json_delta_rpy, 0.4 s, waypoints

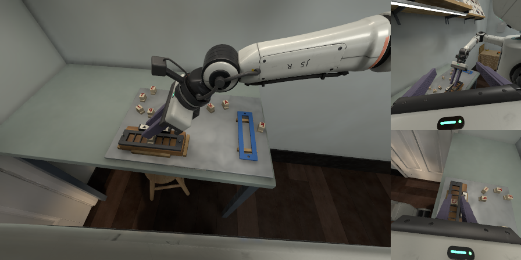R 398 144 93, 3 66 -75, 100 -5 0, 28. L 253 291 347, 55 -82 -18, -82 -57 6, 128. Base. Camera 143 4 442, 59 3 -80, 5 -100 0

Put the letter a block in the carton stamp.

{"right": {"position": {"x": 55.9, "y": -69.6, "z": 19.6}, "rotation": {"roll": 1.4, "pitch": -0.1, "yaw": 6.5}, "grip": 0.24}, "left": {"position": {"x": 0.4, "y": -0.4, "z": 0.0}}}
